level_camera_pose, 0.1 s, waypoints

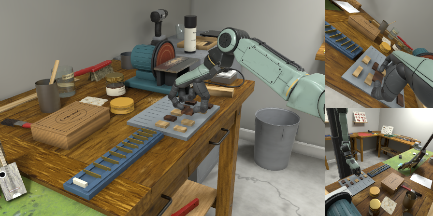R 75 415 895, 0 100 0, -86 0 51, 18, tips 22 30 129, 23 81 131, 8 54 76, -13 51 68. Base. Camera 463, -1 41 91, 100 2 0
R519604474500600500414500551018t500500500i500500500m500500500r500500500 B500500500

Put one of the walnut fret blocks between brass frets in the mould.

R507604460500600500415500552003t500508497i501491496
